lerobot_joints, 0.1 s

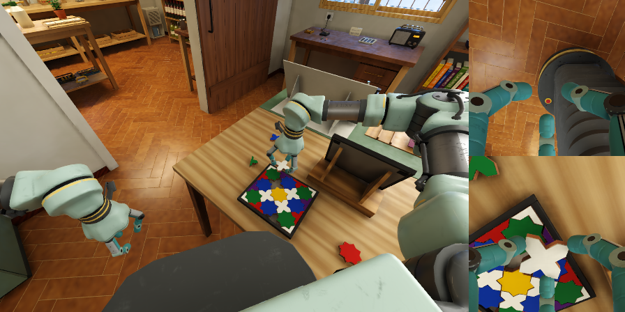R joints 91 57 -106 103 -120 88 -40, 474 -334 73, 1 0 -100, -48 -88 0, 50, tips 0 -33 146, 29 16 146, -28 17 146. L joints 100 46 -119 133 -124 82 3, 358 204 85, 0 0 -100, 49 -87 0, 37, tips 0 26 147, 23 -13 147, -23 -13 147. Torso joints 369. Base. Head -17 47. Camera 102 -24 603, 65 -20 -74, -30 -96 0
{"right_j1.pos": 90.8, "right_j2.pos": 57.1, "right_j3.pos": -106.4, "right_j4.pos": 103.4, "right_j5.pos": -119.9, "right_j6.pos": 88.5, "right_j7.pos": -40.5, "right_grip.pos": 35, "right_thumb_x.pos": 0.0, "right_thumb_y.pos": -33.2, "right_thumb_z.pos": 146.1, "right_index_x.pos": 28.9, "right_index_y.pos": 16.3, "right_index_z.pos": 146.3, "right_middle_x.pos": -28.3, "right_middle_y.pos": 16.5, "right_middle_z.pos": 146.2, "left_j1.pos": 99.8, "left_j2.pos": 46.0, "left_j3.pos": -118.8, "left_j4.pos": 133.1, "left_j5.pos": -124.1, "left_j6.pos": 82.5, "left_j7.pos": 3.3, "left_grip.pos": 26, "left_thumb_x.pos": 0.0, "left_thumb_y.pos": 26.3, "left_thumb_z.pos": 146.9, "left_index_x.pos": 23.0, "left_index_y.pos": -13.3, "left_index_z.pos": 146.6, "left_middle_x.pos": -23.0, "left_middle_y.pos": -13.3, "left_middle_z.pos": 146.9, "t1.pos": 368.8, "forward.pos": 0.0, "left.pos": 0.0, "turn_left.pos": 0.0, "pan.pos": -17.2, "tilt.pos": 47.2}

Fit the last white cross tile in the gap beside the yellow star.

{"right_j1.pos": 87.1, "right_j2.pos": 56.6, "right_j3.pos": -106.4, "right_j4.pos": 112.1, "right_j5.pos": -124.4, "right_j6.pos": 86.6, "right_j7.pos": -30.0, "right_grip.pos": 25, "right_thumb_x.pos": 0.0, "right_thumb_y.pos": -25.6, "right_thumb_z.pos": 143.8, "right_index_x.pos": 18.3, "right_index_y.pos": 10.5, "right_index_z.pos": 142.8, "right_middle_x.pos": -18.1, "right_middle_y.pos": 10.6, "right_middle_z.pos": 143.0, "left_j1.pos": 99.8, "left_j2.pos": 46.0, "left_j3.pos": -118.8, "left_j4.pos": 133.1, "left_j5.pos": -124.1, "left_j6.pos": 82.5, "left_j7.pos": 3.2, "left_grip.pos": 26, "left_thumb_x.pos": 0.0, "left_thumb_y.pos": 26.4, "left_thumb_z.pos": 146.9, "left_index_x.pos": 23.6, "left_index_y.pos": -13.7, "left_index_z.pos": 146.6, "left_middle_x.pos": -23.0, "left_middle_y.pos": -13.2, "left_middle_z.pos": 147.0, "t1.pos": 368.8, "forward.pos": 0.0, "left.pos": -0.1, "turn_left.pos": 0.0, "pan.pos": -17.2, "tilt.pos": 47.2}
